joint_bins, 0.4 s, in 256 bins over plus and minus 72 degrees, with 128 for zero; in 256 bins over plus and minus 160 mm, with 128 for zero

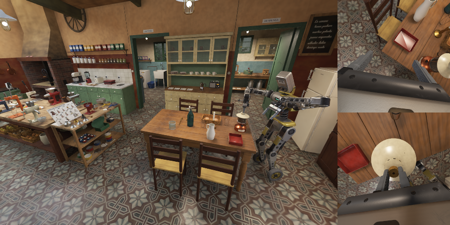R joints 101 17 -98 78 -79 88 -86, 496 -48 290, 0 0 -100, -55 -83 0, 25. L joints -15 119 26 118 97 -59 43, 457 319 398, 53 0 -85, -1 -100 0, 110. Torso joints 458. Base. Camera 1535 1621 1084, -2 -91 -41, -100 4 -3

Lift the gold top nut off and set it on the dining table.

125 129 133 129 124 131 50 36 128 128 128 128 128 128 128 255 128 128 128 128
